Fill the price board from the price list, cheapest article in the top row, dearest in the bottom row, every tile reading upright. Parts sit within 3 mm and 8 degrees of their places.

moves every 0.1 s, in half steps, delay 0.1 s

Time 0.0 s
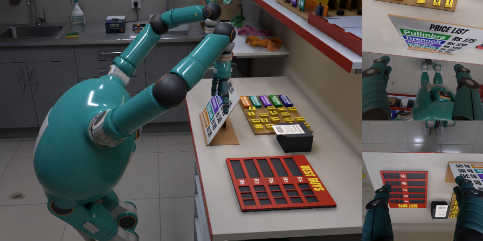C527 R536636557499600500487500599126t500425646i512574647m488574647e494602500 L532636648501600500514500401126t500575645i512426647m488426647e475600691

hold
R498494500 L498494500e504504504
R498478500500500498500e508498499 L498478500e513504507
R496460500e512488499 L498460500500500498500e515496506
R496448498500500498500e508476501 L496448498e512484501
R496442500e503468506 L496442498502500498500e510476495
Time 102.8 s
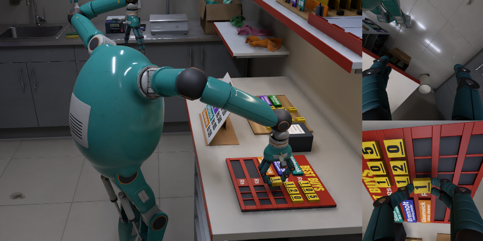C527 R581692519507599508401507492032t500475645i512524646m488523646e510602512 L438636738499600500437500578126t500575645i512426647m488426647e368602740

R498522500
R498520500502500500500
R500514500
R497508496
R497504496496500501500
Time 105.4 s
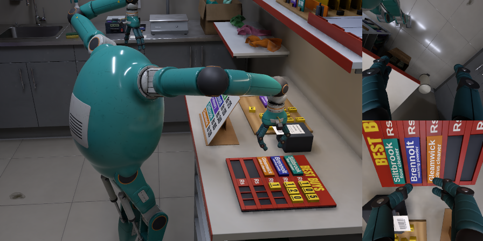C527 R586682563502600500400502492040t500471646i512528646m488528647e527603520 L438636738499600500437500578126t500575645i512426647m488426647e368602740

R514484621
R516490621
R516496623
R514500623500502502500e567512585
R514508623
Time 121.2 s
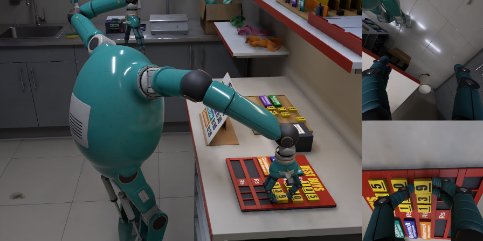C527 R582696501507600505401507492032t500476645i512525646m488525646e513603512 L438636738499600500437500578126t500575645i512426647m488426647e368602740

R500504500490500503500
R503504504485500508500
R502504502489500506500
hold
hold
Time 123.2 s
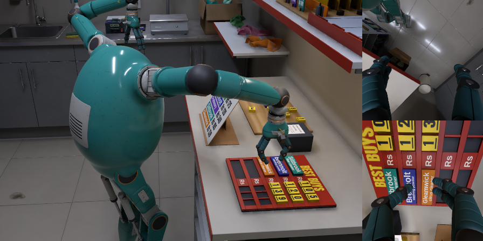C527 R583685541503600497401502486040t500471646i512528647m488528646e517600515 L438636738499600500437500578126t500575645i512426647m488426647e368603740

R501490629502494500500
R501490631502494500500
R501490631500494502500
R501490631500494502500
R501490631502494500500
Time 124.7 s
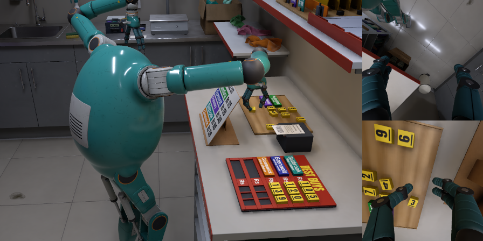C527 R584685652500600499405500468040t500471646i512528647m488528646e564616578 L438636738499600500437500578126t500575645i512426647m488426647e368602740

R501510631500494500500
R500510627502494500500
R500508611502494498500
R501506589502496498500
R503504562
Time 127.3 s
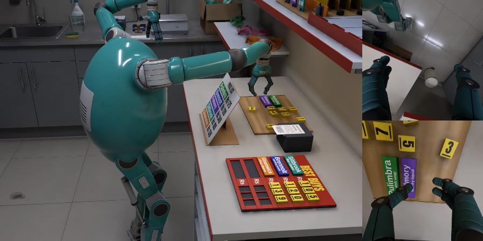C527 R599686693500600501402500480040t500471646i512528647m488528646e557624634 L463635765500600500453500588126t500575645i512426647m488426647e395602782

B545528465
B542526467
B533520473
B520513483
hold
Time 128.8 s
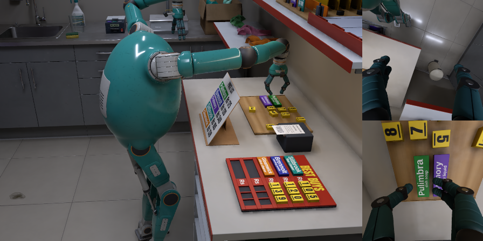C527 R619687697500600500400500493040t500471646i512528647m488528646e568624643 L494636786499600500465500594126t500575645i512426647m488426647e428602811

R504528500
R504536500
R504534503
R503524501
R500516500
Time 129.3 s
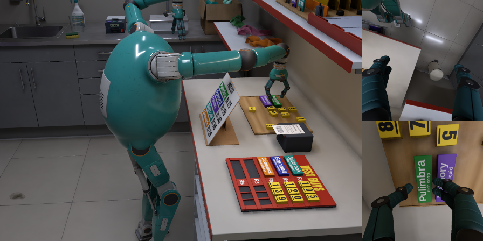C527 R620694698500600500400500493040t500471646i512528647m488528646e568628645 L494636786499600500465500594126t500575645i512426647m488426647e428603811

R498510501
R496510500t500505500i500496500m500496500
R496508500i500495500
R497508499t500506500i500495500m500496500
Rt500501500i500499500m500501500
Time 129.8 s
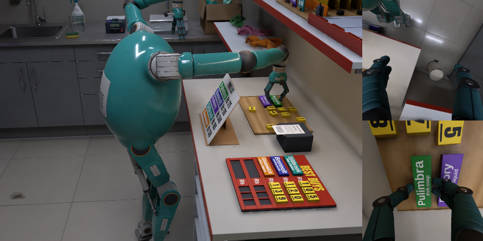C527 R619697698500600500400500493034t500474646i512525647m488525646e568629644 L494636786499600500465500594126t500575645i512426647m488426647e428602811

Rt500504499i500498500m500499500
Rt500507498i500496499m500496499
Rt500510497i500494498m500493499
Ri500493498
Ri500493498
R500498500m500493498
R500482500
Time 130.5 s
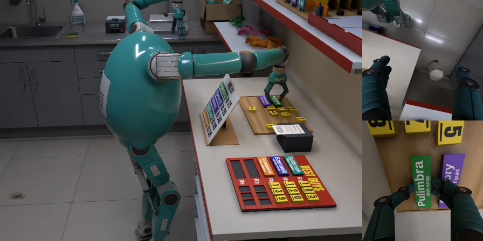C527 R619698698500600500400500493032t500476645i512524646m488524646e568630644 L494636786499600500465500594126t500575645i512426647m488426647e428602811

R498462496
R491454473
R480460445
R471466414499500498500
R463470393501498497500
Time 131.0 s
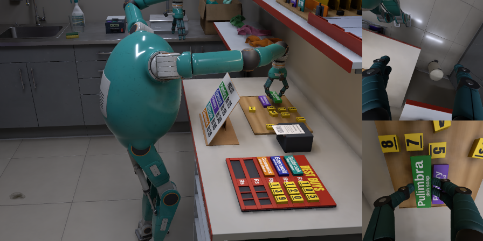C527 R616688690500600500400500493032t500476646i512524646m488524646e570624634 L494636786499600500465500594126t500575645i512426647m488426647e428603811

R458476380
R457480376
R457480376500500500500
R457480376
R457482376500500500500
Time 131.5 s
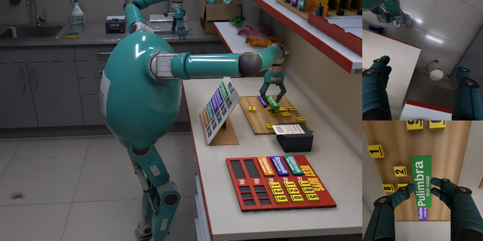C527 R605682657503600501400503492032t500476646i512524646m488524646e564617598 L494636786499600500465500594126t500575645i512426647m488426647e428603811

R457482376500500500500
R457482376500500500500
R458482378500500500500
R458486378500500500500
R457494376
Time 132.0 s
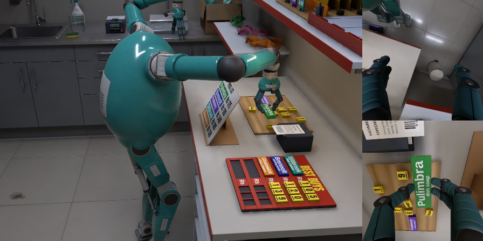C527 R592677624504600502400504492032t500476646i512524646m488524646e544610569 L494636786499600500465500594126t500575645i512426647m488426647e428603811

R457506376500500500500
R458518378
R458524380499500498500
R458524378501500497500
R458524378e411482477
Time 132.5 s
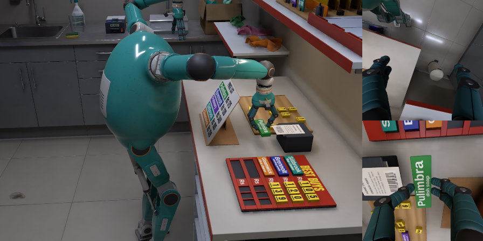C527 R581680590505600502400506492032t500475646i512524646m488524646e518604554 L494636786499600500465500594126t500575645i512426647m488426647e428603811

R458524378
R458524380
R458524383499500498500
R464526400
R473528422
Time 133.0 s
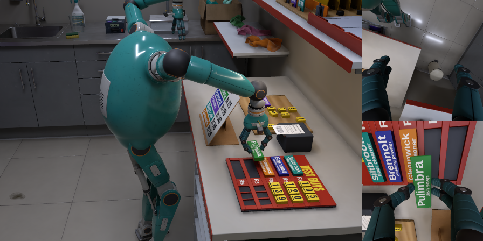C527 R569687558507600503401507492032t500476646i512524646m488524646e498599550 L494636786499600500465500594126t500575645i512426647m488426647e428602811

R483526448500500500500
R491520469
R496512487
R498504496499500498500
hold
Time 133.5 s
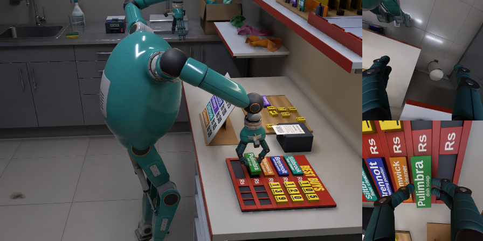C527 R565692548507600503401507492032t500475646i512524646m488524646e495599550 L494636786499600500465500594126t500575645i512426647m488426647e428602811

hold
R501506502503502501500
R501514502504502500500
R501514502504502500500
R501512502e501508497
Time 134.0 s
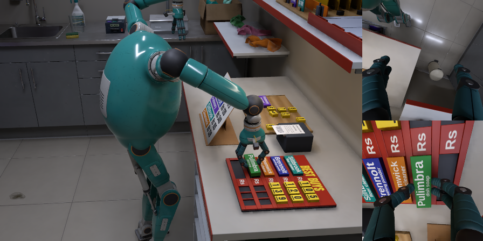C527 R565694548508600505401508493032t500475646i512524646m488524646e496599550 L494636786499600500465500594126t500575645i512426647m488426647e428602811

R497508499
R496504497
R499506498496500504500
R503508501493500508500
R503506501494500505500
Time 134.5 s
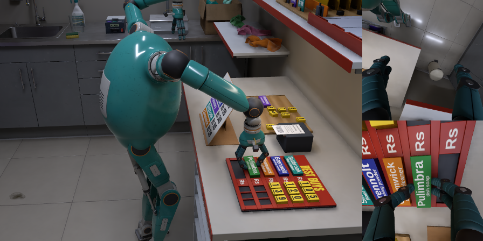C527 R565696548505600503400506493032t500475646i512524646m488524646e497600550 L494636786499600500465500594126t500575645i512426647m488426647e428603811

hold
hold
R500502500t500507498i500495499m500495499
Rt500502500i500498500m500498500
Rt500499500i500501500m500501500
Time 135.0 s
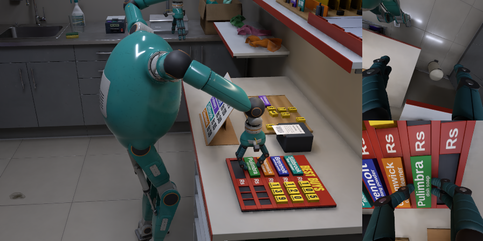C527 R565697548504600501400504493032t500475646i512524646m488524646e499600550 L494636786499600500465500594126t500575645i512426647m488426647e428603811

R500498500t500498500i500502500m500502500
R500484500t500497500i500504500m500504500
R502470504500498500500t500501500i500501500m500500499
R510464524500490500500t500500499i500499500m500499500
R522466549500480500500t500501500
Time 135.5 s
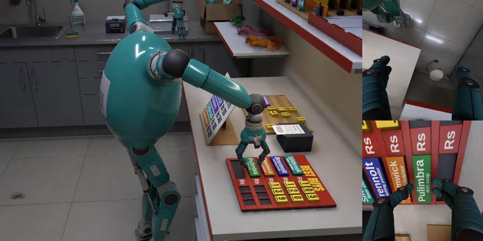C527 R565692549504600501400504492036t500473646i512527646m488527646e497600550 L494636786499600500465500594126t500575645i512426647m488426647e428603811

R535470576501472502500i500499500
R545472596499464503500
R548472606498460501500
R549474608500460500500
R549474608500460500500
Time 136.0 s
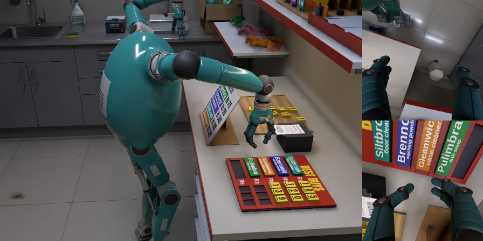C527 R575685569502600502406503465035t500474646i512526646m488526646e506601551 L494636786499600500465500594126t500575645i512426647m488426647e428603811

R549474608500460500500
R550478609498460501500
R550482609498460501500
R551488611500460500500e588518548
R551494611500462500500
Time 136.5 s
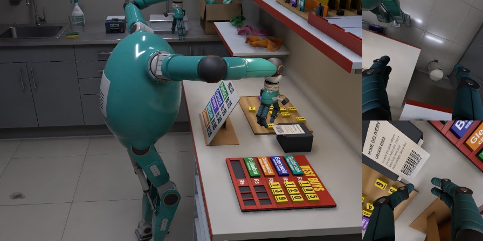C527 R590679602501600502428502430035t500474646i512526646m488525646e527607557 L494636786499600500465500594126t500575645i512426647m488426647e428602811

R551506611500462500500
R550518609500460500500
R550520609500460500500
R550520609499460498500
R550520609499460498500e567520594
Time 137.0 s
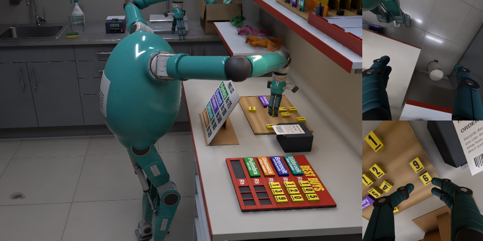C527 R604682632499600501459501409035t500474646i512526646m488525646e551613576 L494636786499600500465500594126t500575645i512426647m488426647e428602811

R551520611499460498500
R550520609499460498500
R548522606499462498500
R541522591499466498500
R533522571500474500500
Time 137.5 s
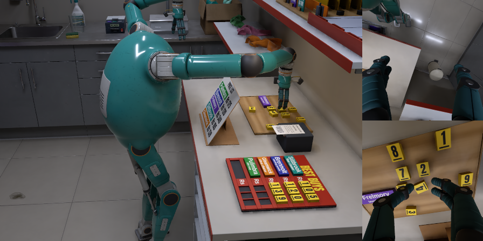C527 R617688661499600500495500400035t500474646i512525646m488525646e567620604 L494636786499600500465500594126t500575645i512426647m488426647e428602811

R523520547502482499500
R514518529501488497500
R506512513
hold
R502500499500500500500
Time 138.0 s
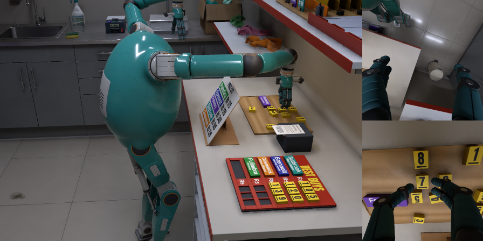C527 R622692671499600500508500400035t500474646i512526646m488525646e570624619 L494636786499600500465500594126t500575645i512426647m488426647e428602811

hold
hold
R497510499
R497522499
R497526499
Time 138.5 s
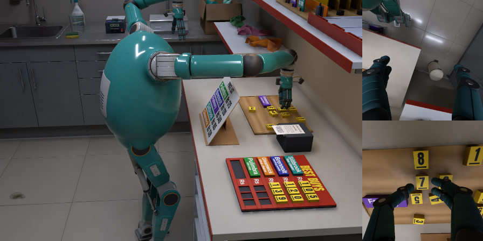C527 R622693671500600500508500400035t500474646i512526646m488525646e570625619 L494636786499600500465500594126t500575645i512426647m488426647e428602811

R500522500t500505500i500496500m500496500
R501516502t500506499m500495500
R501510502t500506499i500496500
Rt500503500i500496500m500495500
Rt500502500i500499500m500499500
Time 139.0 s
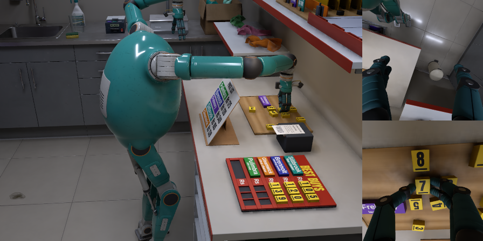C527 R622698671500600500508500400027t500478645i512523647m488522647e570627619 L494636786499600500465500594126t500575645i512426647m488426647e428602811

Rt500505498i500497499m500496499
Rt500509497i500495498m500495498
Rt500509497i500494498m500494498
Rt500509497i500493498m500493498
R500496500
R500480500
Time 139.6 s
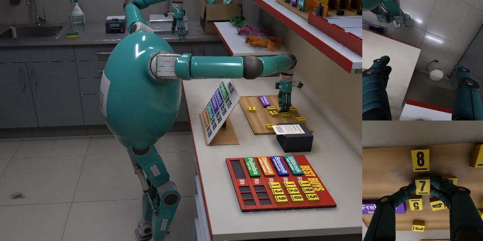C527 R622698671499600500508500400025t500479645i512522646m488521646e570627619 L494636786499600500465500594126t500575645i512426647m488426647e428602811

R498464496
R492456475501500497500
R482458446
R473462415499500498500
R466466396
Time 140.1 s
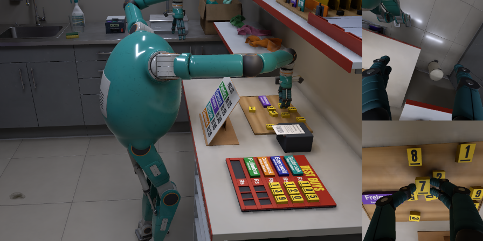C527 R620689665501600500508500400025t500479645i512522646m488521646e569622611 L494636787499600500465500594126t500575645i512426647m488426647e428602811

R463470384498500501500
R461472381497500499500
R461472381
R461474381497500499500e435468409
R460476379
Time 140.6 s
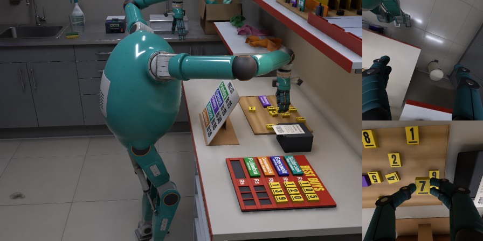C527 R610681635503600499508498400025t500479645i512522646m488521646e556615583 L494636786499600500465500594126t500575645i512426647m488426647e428602811

R460478379498500501500
R460484379497500499500
R460492379
R460498379
R462500378497500499500
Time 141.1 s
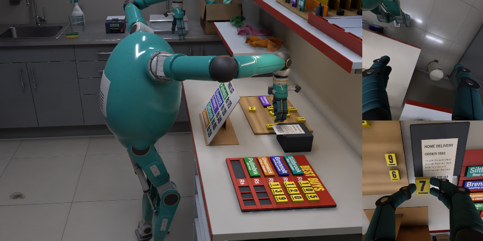C527 R600676605504600497508497400025t500479645i512522646m488521646e535608562 L494636786499600500465500594126t500575645i512426647m488426647e428603811

R461506376
R459512377497500499500
R460518379
R463520380497502499500
R463522380e445490487
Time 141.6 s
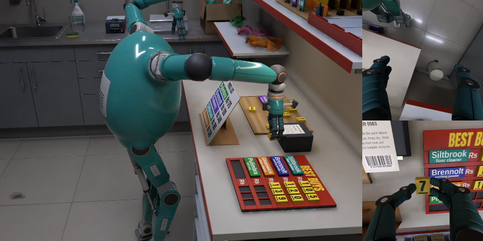C527 R587678568505600495508495400025t500479645i512522646m488521646e514603553 L494636786499600500465500594126t500575645i512426647m488426647e428603811

R460522379498500496500e452494488
R460522379e461494493
R460522379497500499500e471496496
R463522380497500499500
R465520384496500497500
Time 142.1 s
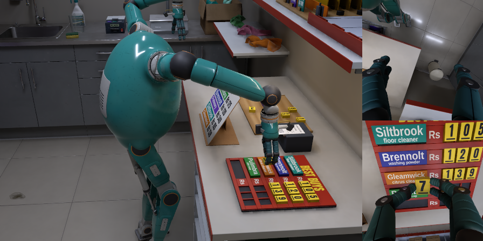C527 R576684535506600494507493400025t500479645i512522646m488521646e503601550 L494636786499600500465500594126t500575645i512426647m488426647e428602811

R468524400
R474526421
R483526448499500498500
R490520471
R496512487
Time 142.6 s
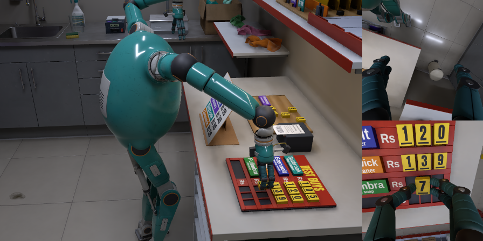C527 R568690511508599493507492401025t500479645i512522646m488521646e505603550 L494636786499600500465500594126t500575645i512426647m488426647e428602811

hold
hold
hold
R494506501503500474500
R487514500507498452500e414500489
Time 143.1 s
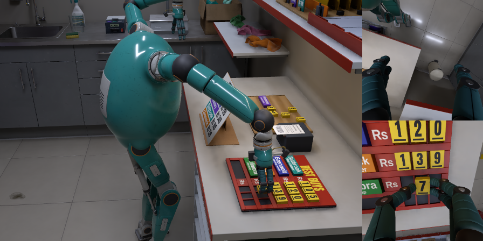C527 R568692509511599493507492401025t500479645i512522646m488521646e505603550 L494636786499600500465500594126t500575645i512426647m488426647e428602811

R486516498506498463500
R494516501
R501514502501500497500
R503512501
R496508502
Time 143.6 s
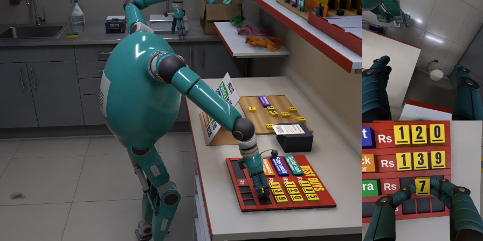C527 R567696509531595496506494400025t500479645i512522646m488521646e494604548 L494636786499600500465500594126t500575645i512426647m488426647e428603811

R496504500503500501500
R497506499509500509500
R501508497513500518500
R501506497510500515500
hold
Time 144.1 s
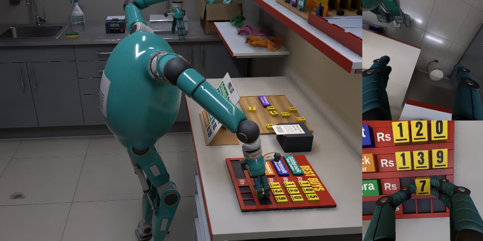C527 R567697509525597502507500400025t500479645i512522646m488522647e499606548 L494636786499600500465500594126t500575645i512426647m488426647e428603811

hold
R498504501499498512500
R501504502499498521500
R504504503499500525500
R502504504498500523500t500508498m500491497
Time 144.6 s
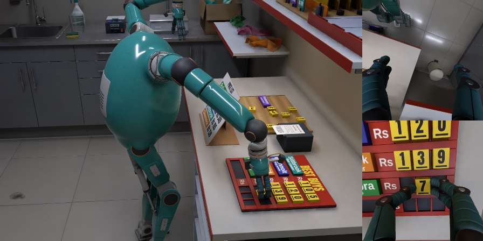C527 R567697509515599502507501400026t500479645i512522646m488522647e504606549 L494636786499600500465500594126t500575645i512426647m488426647e428603811

R499502503498500514500
R498502501501500506500
hold
R496502502
Rt500506498i500495499m500494498
Rt500502500i500498500m500498500
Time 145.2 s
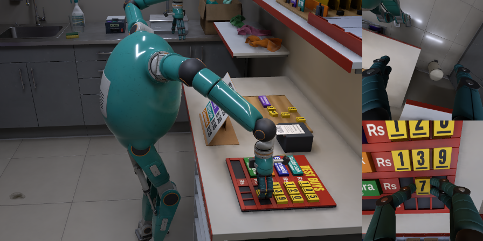C527 R567697509506600501508501400026t500479645i512522646m488522646e511607550 L494636786499600500465500594126t500575645i512426647m488426647e428603811

R496504502t500499500i500501500m500501500
Rt500498500i500502500m500502500
R496498502t500497500i500503500m500503500
R497484499
R502470504t500497500i500503500m500503500
